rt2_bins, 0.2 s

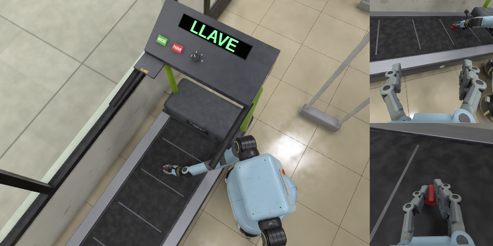R 638 -354 36, 71 -39 -58, -48 -88 0, 12. L 572 339 313, 35 -79 -50, -88 -46 11, 104. Camera 479 137 2213, -3 -36 -93, -98 21 -5

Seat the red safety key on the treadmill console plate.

0 128 127 132 128 128 128 255 128 128 128 128 128 128 0
